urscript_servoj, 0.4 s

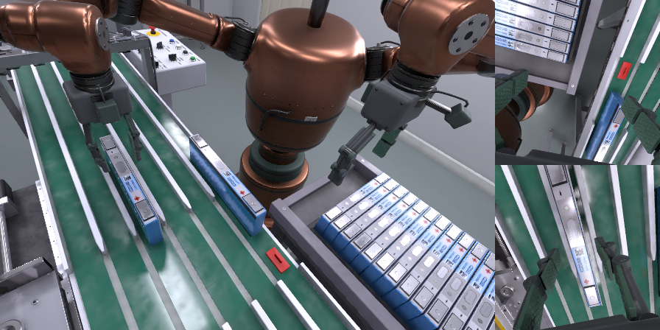R joints 113 81 -96 72 -70 94 -32, 639 -413 148, 0 0 -100, -71 71 0, 57. L joints 123 53 -77 91 119 -99 112, 624 94 233, 0 0 -100, 71 -71 0, 138. Torso joints 250. Camera 1016 -113 577, -70 -2 -71, -15 98 11
servoj([1.9718, 1.4069, -1.6754, 1.2538, -1.2153, 1.6477, -0.5605]) # right
rq_move(149) # right
servoj([2.1401, 0.9266, -1.3513, 1.5950, 2.0694, -1.7267, 1.9622]) # left
rq_move(0) # left
set_torso([0.250])

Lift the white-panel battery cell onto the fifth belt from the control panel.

servoj([1.8603, 1.4167, -1.6805, 1.3245, -1.2331, 1.5166, -0.5377]) # right
servoj([2.1405, 0.9271, -1.3511, 1.5958, 2.0697, -1.7266, 1.9628]) # left
